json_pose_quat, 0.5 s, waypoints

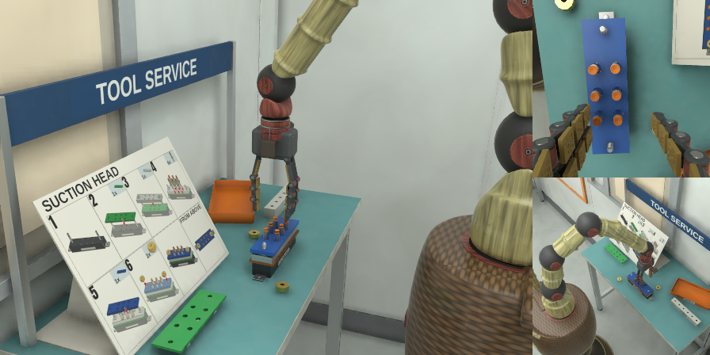R 543 -82 118, 0 0 -100, 99 12 0, 67. Base. Camera 45 985 605, 41 -85 -34, -90 -44 3
{"arm": {"position": [0.543, -0.082, 0.118], "rotation": [0.000, -0.665, -0.747, 0.003], "gripper": 0.067}, "base": [0.000, 0.000, 0.000]}

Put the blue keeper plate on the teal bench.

{"arm": {"position": [0.524, -0.070, 0.078], "rotation": [0.004, -0.664, -0.747, 0.003], "gripper": 0.068}}
